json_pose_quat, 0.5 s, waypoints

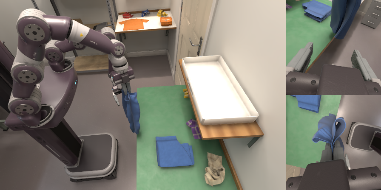R 473 -101 1100, 8 -20 -98, -93 -37 0, 8. L 425 42 873, 34 -86 -37, -93 -37 -1, 90. Base. Camera 556 -644 1653, -1 68 -73, 100 -6 -7
{"right": {"position": [0.473, -0.101, 1.100], "rotation": [0.059, 0.824, -0.557, 0.091], "gripper": 0.008}, "left": {"position": [0.425, 0.042, 0.873], "rotation": [0.312, 0.684, -0.467, 0.465], "gripper": 0.090}, "base": [0.000, 0.000, 0.000]}

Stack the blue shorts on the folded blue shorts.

{"right": {"position": [0.473, -0.102, 1.100], "rotation": [0.059, 0.823, -0.557, 0.091], "gripper": 0.006}, "left": {"position": [0.447, -0.037, 0.873], "rotation": [0.325, 0.672, -0.471, 0.471], "gripper": 0.087}}
